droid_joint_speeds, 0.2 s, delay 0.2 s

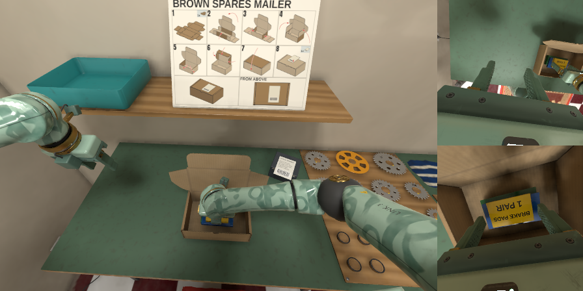R joints 52 14 -97 85 61 -86 119, 396 -35 78, 27 -3 -96, -17 -99 -1, 98. L joints 80 62 -83 114 104 -91 68, 448 277 341, 23 -10 -97, -20 -98 6, 56. Torso joints 513. Base. Head -6 45. Camera 102 -8 736, 70 -7 -71, -11 -99 0

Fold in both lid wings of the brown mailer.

[0.12, 0.65, 0.02, 0.70, -0.08, 0.12, -0.40, 0.24, -0.39, -0.27, 0.18, -0.50, 0.15, 0.58, -1.79, 0.61, 0.000, 0.000, 0.000, 0.00, 0.00, 0.00]
